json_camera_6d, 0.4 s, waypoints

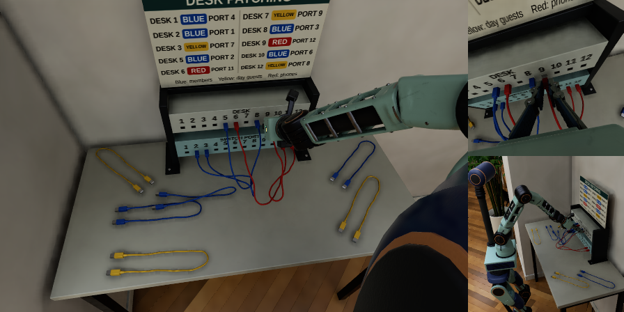R 113 -96 869, -11 -15 98, 99 -10 10, 13. Base. Camera 820, 2 -64 -77
{"arm": {"position": [0.113, -0.096, 0.869], "rotation": [-0.082, -0.985, -0.155, 0.990, -0.098, 0.099], "gripper": 0.013}, "base": [0.000, 0.000, 0.000]}

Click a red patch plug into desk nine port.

{"arm": {"position": [0.110, -0.107, 0.879], "rotation": [-0.083, -0.984, -0.156, 0.990, -0.099, 0.103], "gripper": 0.000}, "base": [0.000, 0.000, 0.000]}
